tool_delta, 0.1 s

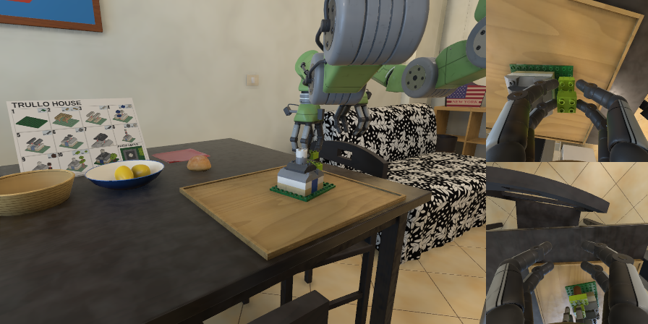R 388 153 1001, 0 100 0, 54 0 -84, 45, tips 18 -30 146, 18 30 147, -18 30 146, -18 -30 147. L 200 196 857, 0 100 0, 71 1 71, 25, tips 19 21 147, 18 -21 146, -18 -22 147, -18 22 147. Base. Camera 303, 0 26 97, 100 1 0

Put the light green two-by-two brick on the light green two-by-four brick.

R500500500500500500499t500500500i500500500m500500500r500500500 L501500504500500500501t500500500i500500500m500510497r500489497 B500500500
